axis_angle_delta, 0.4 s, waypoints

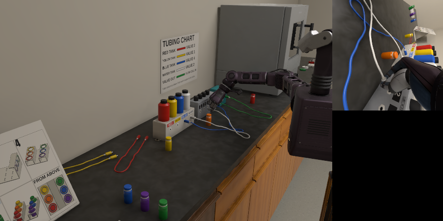R 496 -465 59, 43 -26 -86, 24 95 -17, 2, tips 13 29 104, 13 50 106, 5 38 53, -9 36 48, -18 35 44. Base. Camera 209 1151 653, 30 -89 -35, -95 -33 1

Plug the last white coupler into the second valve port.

position: 0.2 -0.1 -0.2; rotation: -0.93 -0.17 -0.32 0.6; gripper: 0.0; thumb: 0.0 0.9 -0.2; index: 0.1 -0.8 -0.2; middle: 0.0 0.0 0.1; ring: 0.0 0.0 0.1; little: 0.0 0.0 0.0
base: 0.0 0.0 0.0
